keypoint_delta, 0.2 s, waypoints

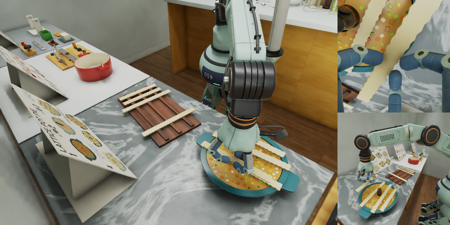R 136 473 348, 0 100 1, -64 0 -77, 21, tips 0 -24 133, 13 10 131, -13 10 130. Base. Camera 597, -5 64 77, 100 7 0

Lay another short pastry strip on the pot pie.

R499518500491500489510500512t500506497i498496498m501497499 B500500500
